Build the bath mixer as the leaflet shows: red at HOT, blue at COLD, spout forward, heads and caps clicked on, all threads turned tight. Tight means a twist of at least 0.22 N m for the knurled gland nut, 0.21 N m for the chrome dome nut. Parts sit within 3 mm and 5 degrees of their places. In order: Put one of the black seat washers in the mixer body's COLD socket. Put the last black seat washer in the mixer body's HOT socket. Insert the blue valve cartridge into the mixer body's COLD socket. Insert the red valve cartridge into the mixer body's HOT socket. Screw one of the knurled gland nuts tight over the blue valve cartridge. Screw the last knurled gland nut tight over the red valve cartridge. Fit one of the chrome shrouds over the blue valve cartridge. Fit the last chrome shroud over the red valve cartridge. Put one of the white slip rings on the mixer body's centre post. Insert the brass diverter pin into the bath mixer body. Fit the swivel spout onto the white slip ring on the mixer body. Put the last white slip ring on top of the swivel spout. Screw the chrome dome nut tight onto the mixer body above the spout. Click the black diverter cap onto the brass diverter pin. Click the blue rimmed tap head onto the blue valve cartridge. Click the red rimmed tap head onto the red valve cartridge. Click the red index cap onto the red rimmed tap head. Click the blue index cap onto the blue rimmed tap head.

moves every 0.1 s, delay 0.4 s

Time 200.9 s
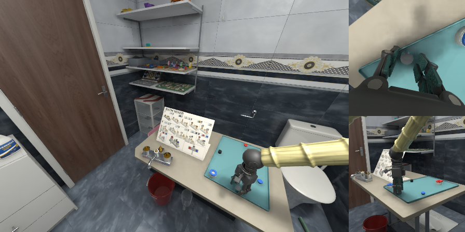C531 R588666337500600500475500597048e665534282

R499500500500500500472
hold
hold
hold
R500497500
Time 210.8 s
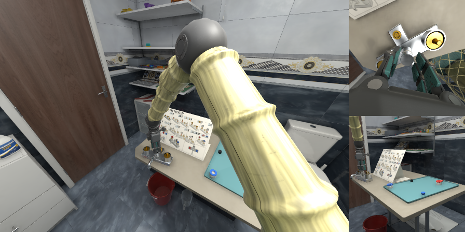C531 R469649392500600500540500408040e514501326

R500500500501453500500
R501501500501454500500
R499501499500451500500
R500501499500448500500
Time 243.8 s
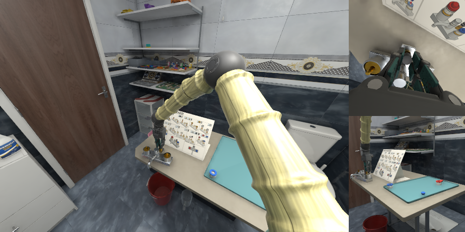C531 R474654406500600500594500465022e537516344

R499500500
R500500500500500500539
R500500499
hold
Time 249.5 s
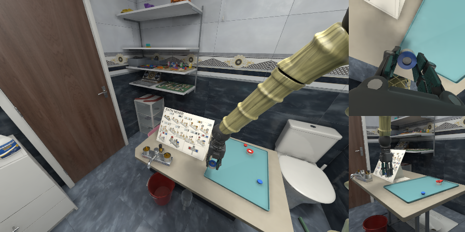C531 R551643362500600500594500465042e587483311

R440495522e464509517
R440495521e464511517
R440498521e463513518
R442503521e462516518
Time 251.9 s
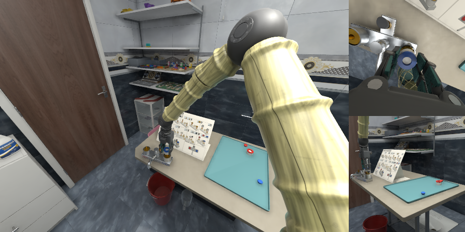C531 R488645384500600500594500465042e546497331

R500503499
R499504499
R499505499
R500505499
R500505500
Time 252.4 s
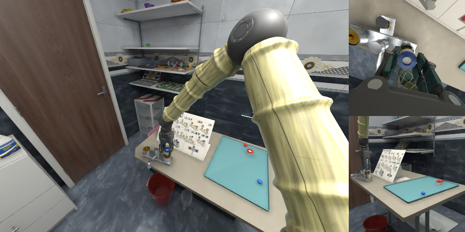C531 R488645384500600500594500465042e546497331

R501507500
R501509500
R501508499
R501507499
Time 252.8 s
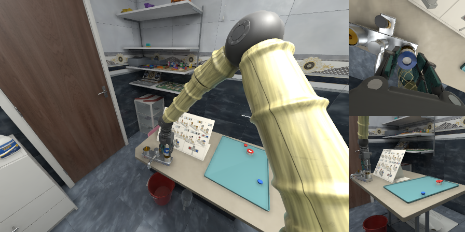C531 R488647384500600500594500465042e545498332

R501507500
R501509500
R501511500
R501513499e500508506
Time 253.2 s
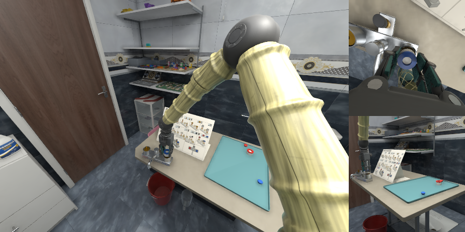C531 R488649384500600500594500465042e544499332

R502511499e500508506
R502513499
R502516499
R501518499
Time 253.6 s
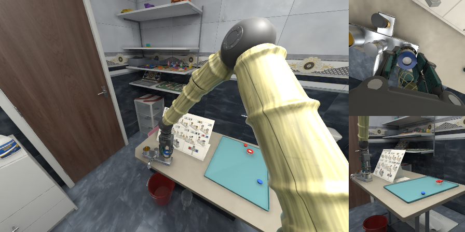C531 R487651385500600501594500465042e543500333

R500501501499500500500
R501500500
hold
hold
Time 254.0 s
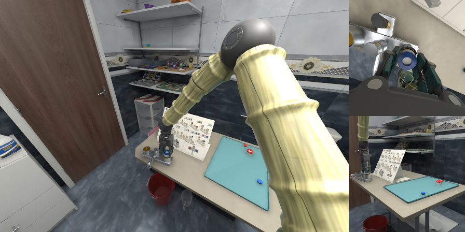C531 R487651385500600501594500465042e544500334

hold
hold
R501499499499501500500
hold
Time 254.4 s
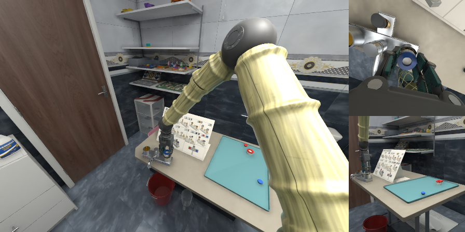C531 R488651384500600501594500465041e544500333

hold
R500500500500500500500
hold
hold
hold
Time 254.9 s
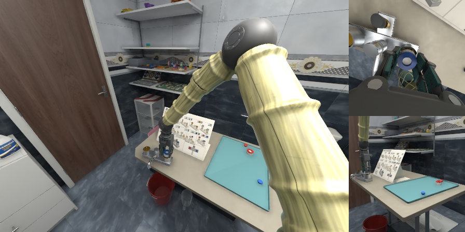C531 R488651384500600500593500464041e544500333

R500500500500500500519
hold
hold
hold
R502494499
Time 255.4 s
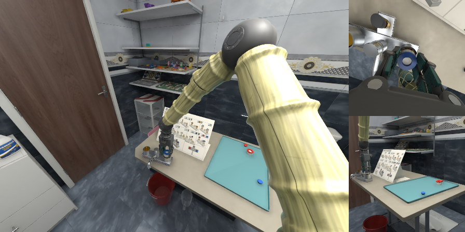C531 R488651384500600500593501465041e544500333

R506482498500500499500
R516473497
R535474495
R552482493e545483485
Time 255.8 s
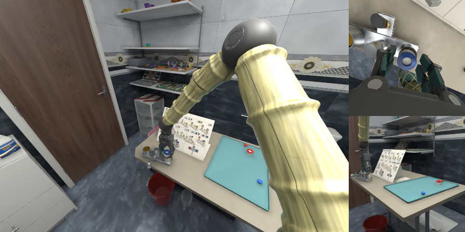C531 R488651384500600500593501465060e544500333

R560491492e549488487
R562497492e546491487
R562501492e543494487
R560502492e541496488
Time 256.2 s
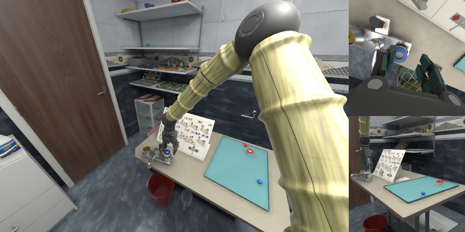C531 R496642383500600501594500465060e552493328

R562503494e542498487
R562503496e542500487
R562504498e542503487
R562503502e542505487
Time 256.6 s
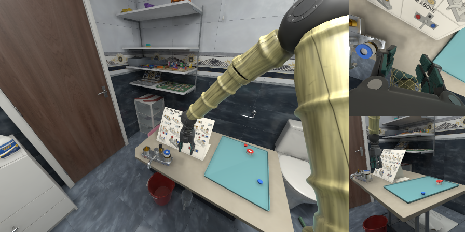C531 R522640380500600500594501465060e572489322

R561503506e542508487
R562502509e541510487
R560503512e539512488
R559503515e537515490
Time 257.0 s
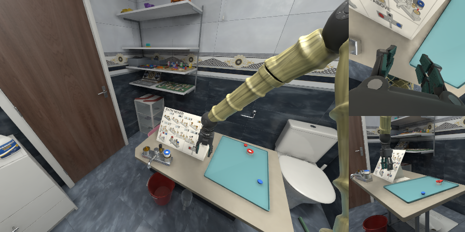C531 R552641378499600500594501465060e597490315

R559503518e535517491
R559503519e533518492
R559503519e531519493
R559503520e529520494
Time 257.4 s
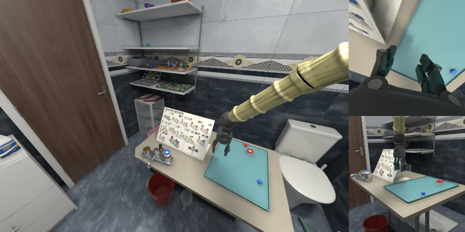C531 R579643382499600500594501465060e615496309

R558503520e526522495
R558505520e524523497
R557508520e522525499
R553512519501500499500e519526502
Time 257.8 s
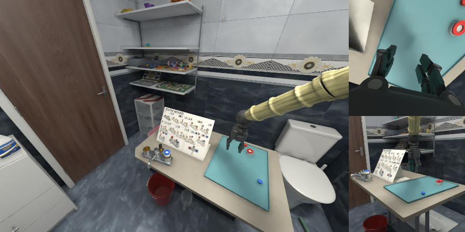C531 R601644389499600499594501465060e627502307

R544516515e515525505
R531517511e509520507
R516515506e504514507
R504511503e500508506
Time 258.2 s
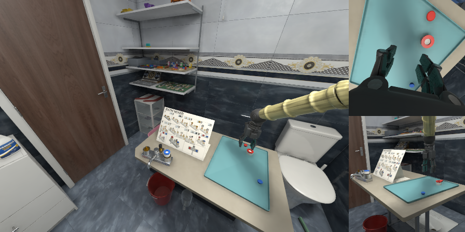C531 R627647398499600499594501465060e638513305

R499506501e499503504
R499503500e499501502
R499501500e499500501
hold
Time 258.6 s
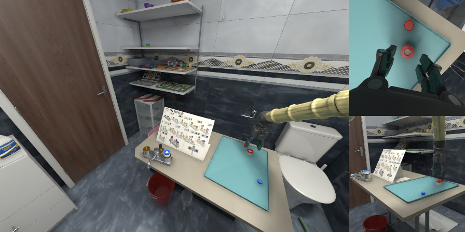C531 R641654402499600499594500465060e643523307

hold
hold
hold
R499499500
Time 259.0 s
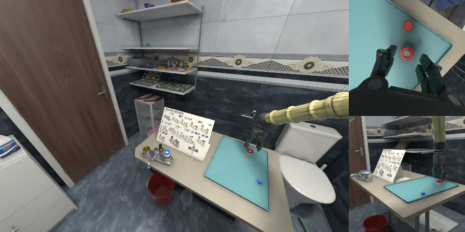C531 R642656402500600500594500465060e643524308

R498499500
hold
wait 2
R500509499
R500520498
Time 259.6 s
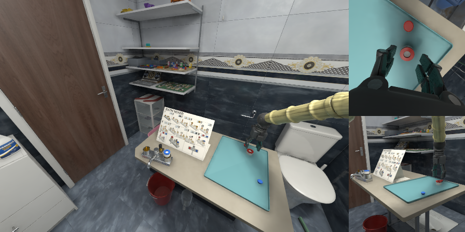C531 R641656403500600500594500465060e643523308

R500525498
R500523500e501513508
R499516500e501511506
R499510499e500506504
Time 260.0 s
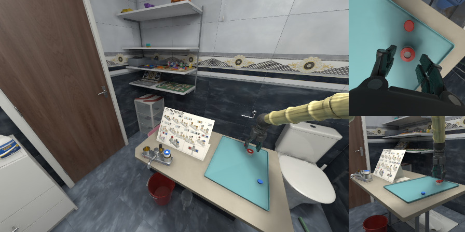C531 R641659402500600500594500465060e643524309

R499504500e500503502
Re500501501
hold
hold
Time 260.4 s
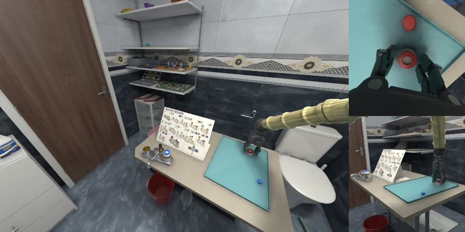C531 R641668402500600500594500465060e643529312

R499499500500500500473
hold
hold
hold
hold
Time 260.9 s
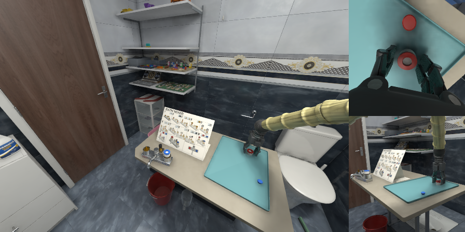C531 R641669402500600500594500465060e643530313

hold
R500492500
R500478500
R497461499e501480485
R493447497e499472480
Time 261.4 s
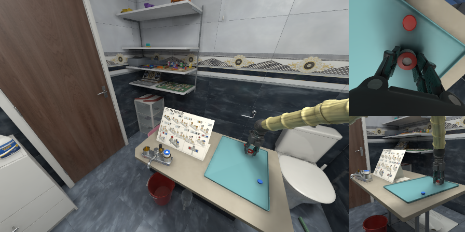C531 R641669402500600500594500465042e643530313

R481449492e494468481
R463460486e488467486
R449474482e482468492
R443484480e478471497
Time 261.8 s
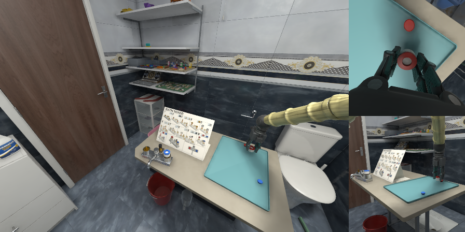C531 R640654402500600501594500465042e643521307

R441492479e476475501
R440496478e475477503
R440498478e473479505
R440498479e470480507
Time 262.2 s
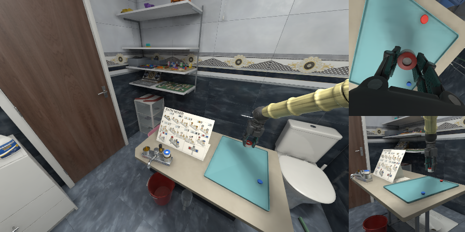C531 R624642396500600501594500465042e638510302

R440497481e468482509
R438497484e466484511
R438498487e463487513
R437499491e461489515
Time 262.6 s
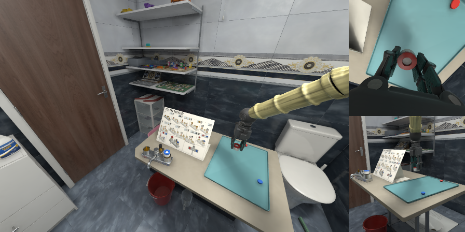C531 R599640387501600500594500465042e627499304

R437499495e460492517
R436498499e459494518
R437498503e459497518
R437498507e459500518
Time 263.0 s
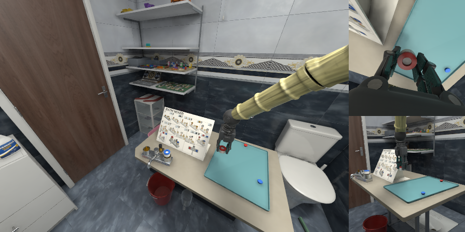C531 R573638380501600500594499465042e611491308

R438498510e460503518
R438498512e459505517
R438498512e459506517
R438498512500500501500e459507516
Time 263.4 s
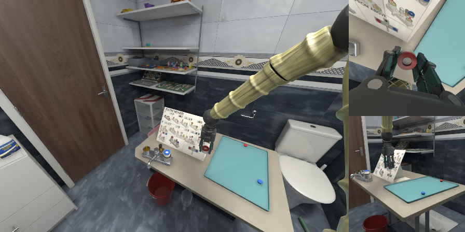C531 R546638380501600500594499465042e592488315

R439498512e460509514
R439498512e460510513
R439498512e460511512
R438497512e459512511
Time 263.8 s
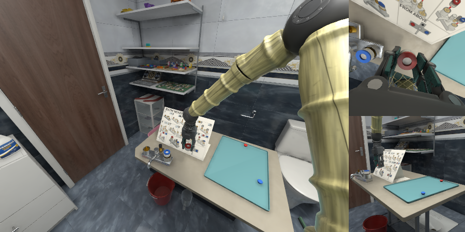C531 R519637385501600500594499465042e573490323

R438498512e460514510
R439498512e460516510
R439501512e459519510
R439504512
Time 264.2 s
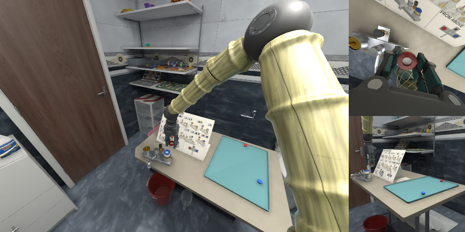C531 R492636391501600500593499465042e555494329

R446510510
R456517508
R473520506
R489517503
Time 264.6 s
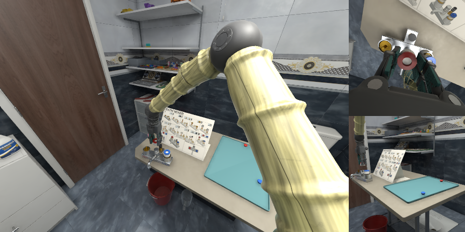C531 R462636396501600500593499464042e532504334

R499511501
R501507500e503505504
R501504500e504504504
Re502501501
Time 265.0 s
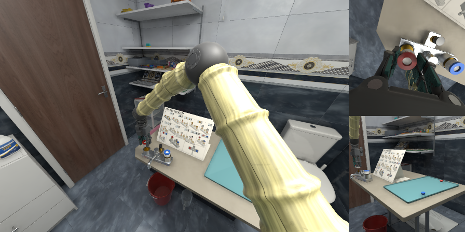C531 R449643399501600500594499465042e521511336

hold
hold
hold
hold
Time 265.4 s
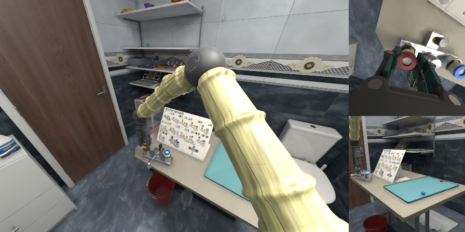C531 R449646399500600500593500464042e521514338

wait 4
R501500500
hold
hold
hold
R500501500
R501503500
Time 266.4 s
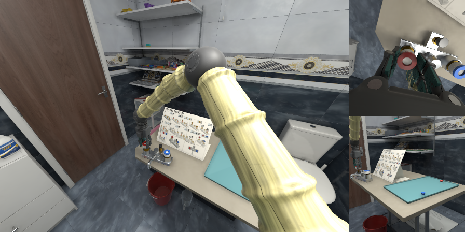C531 R450646399500600500593500464042e521513338

R501504500
R500505500
R500505500
R500507500
R500509500
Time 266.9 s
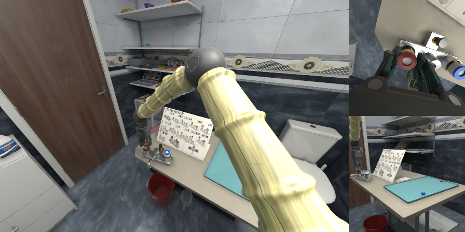C531 R450647399500600500593500464042e521514338

R500511500499500500500
R500513500
R499516500
R499518499
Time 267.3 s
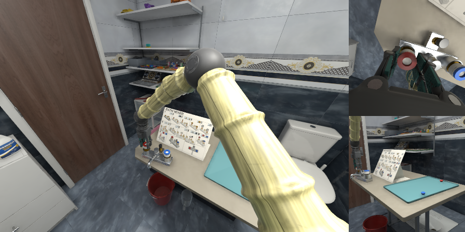C531 R450647400500600501593500464042e521514339

R499519499
R500497501500500500500
R501490501500500500500
hold
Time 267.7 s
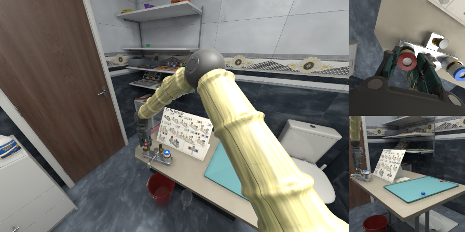C531 R450648400499600501593501464042e521515339

hold
hold
R500500500
hold
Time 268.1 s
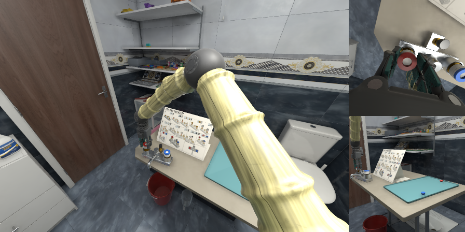C531 R450648400500600500593500464041e521515339

R500499500
hold
R500499500
R500499500500500500490
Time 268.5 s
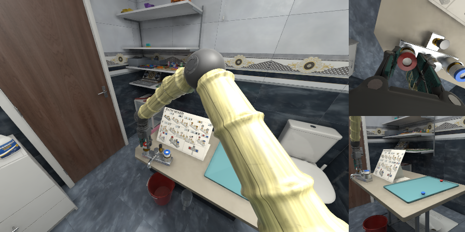C531 R450648400500600500593500464041e521515339

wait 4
R500501500
R500503499
R500504499
R500506500
R500506500
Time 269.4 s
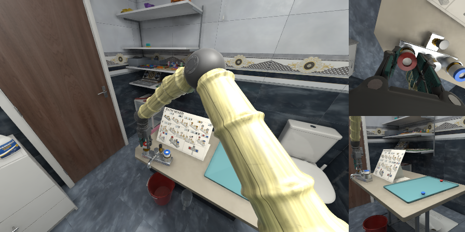C531 R450648400500600500593500464041e521515338

R500507500
R500509500
R500511500
R501509501
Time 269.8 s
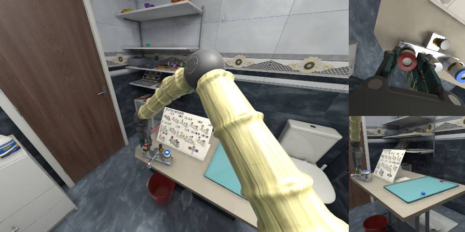C531 R450649400500600500593500464041e521515339

R501510501
R501513501
R500515501
R500516501500500500500
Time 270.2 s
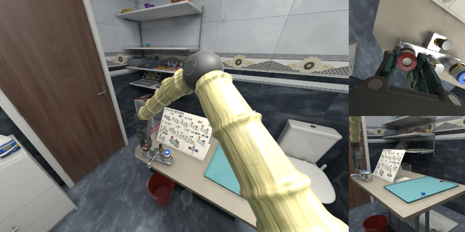C531 R450650400500600500593500464041e520516339

R501518501
R501520501
R501519501
R500501501
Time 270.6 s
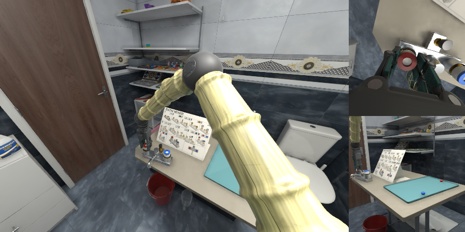C531 R450651401500600500593500464041e519517340

hold
hold
hold
hold
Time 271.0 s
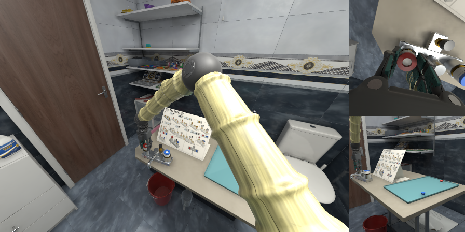C531 R450652401499600501593501464041e519517340

hold
R501500501
hold
hold
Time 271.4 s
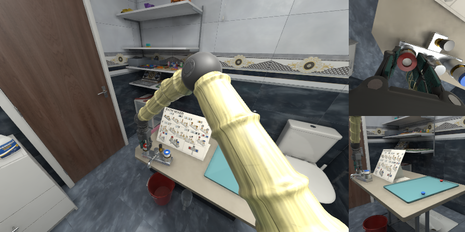C531 R450652400500600500593500464041e519517339

R501500501500500500512
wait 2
R500500499
R501492499
R503478499
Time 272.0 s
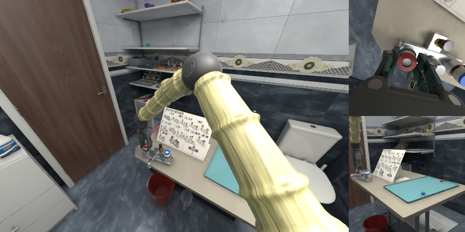C531 R450652400500600500593500464052e519517339

R516470496
R536470491e533470489
R552478488e543469489
R560487487e545472489
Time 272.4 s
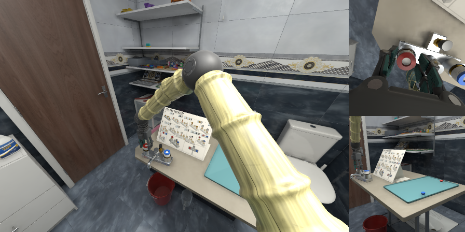C531 R450649400500600500593500464053e520516339

R562494486e544477490
R562498485e544481489
R563500485e543483489
R564500486e542485488
